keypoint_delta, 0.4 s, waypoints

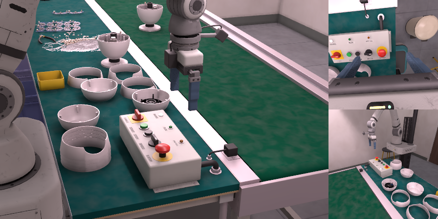R 53 471 1066, 0 100 0, 33 0 -95, 110. Camera 1468, 1 43 90, 100 -1 0

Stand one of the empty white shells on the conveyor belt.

R493501506
